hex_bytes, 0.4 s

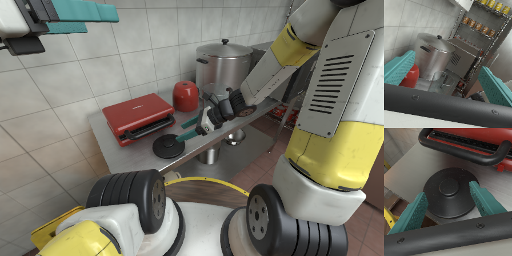R -40 407 477, -79 60 14, 17 0 98, 73. L -193 23 361, 54 7 84, 83 -19 -52, 110. Camera 513, 0 63 78, 100 0 0

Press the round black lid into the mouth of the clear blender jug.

7E980A9C38008008005618007FF805800800800000
